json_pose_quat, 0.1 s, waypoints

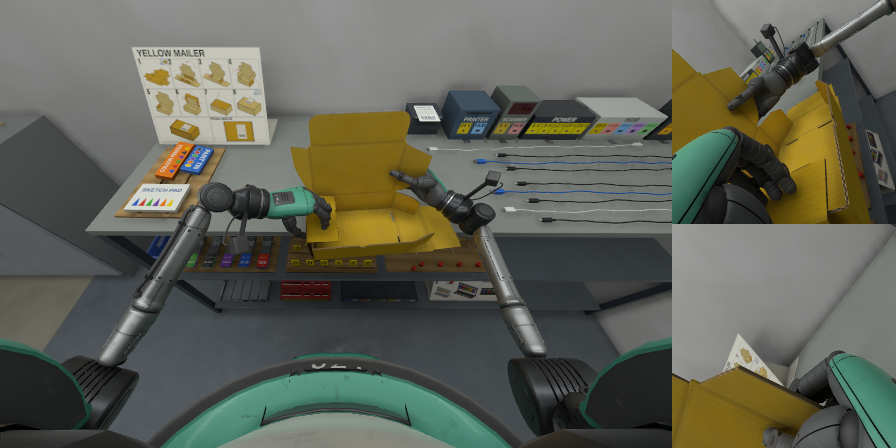R 536 -144 989, 5 98 18, 100 -4 -7, 0, tips 19 39 123, 22 51 124, 5 53 123, -12 53 121, -26 54 109. L 407 45 933, 11 -34 -94, -30 89 -35, 40, tips 16 -10 125, 21 -63 124, 4 -66 124, -12 -67 122, -28 -68 109. Base. Head 0 50. Camera 101 0 1360, 60 0 -80, 0 -100 0
{"right": {"position": [0.536, -0.144, 0.989], "rotation": [0.550, -0.480, -0.422, -0.538], "gripper": 0.000, "thumb": [0.019, 0.039, 0.123], "index": [0.022, 0.051, 0.124], "middle": [0.005, 0.053, 0.123], "ring": [-0.012, 0.053, 0.121], "little": [-0.026, 0.054, 0.109]}, "left": {"position": [0.407, 0.045, 0.933], "rotation": [0.029, -0.159, 0.971, -0.178], "gripper": 0.040, "thumb": [0.016, -0.010, 0.125], "index": [0.021, -0.063, 0.124], "middle": [0.004, -0.066, 0.124], "ring": [-0.012, -0.067, 0.122], "little": [-0.028, -0.068, 0.109]}, "base": [0.000, 0.000, 0.000], "head": [-0.001, 0.874]}

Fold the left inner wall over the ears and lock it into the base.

{"right": {"position": [0.535, -0.142, 0.981], "rotation": [0.553, -0.486, -0.421, -0.530], "thumb": [0.014, 0.063, 0.112], "index": [0.020, 0.035, 0.117], "middle": [0.005, 0.048, 0.121], "ring": [-0.012, 0.050, 0.120], "little": [-0.029, 0.052, 0.109]}, "left": {"position": [0.408, 0.045, 0.934], "rotation": [0.025, -0.125, 0.973, -0.192], "gripper": 0.006, "thumb": [0.017, -0.036, 0.121], "index": [0.021, -0.053, 0.120], "middle": [0.004, -0.061, 0.122], "ring": [-0.012, -0.064, 0.122], "little": [-0.027, -0.066, 0.109]}, "base": [0.001, 0.000, 0.000], "head": [0.001, 0.873]}
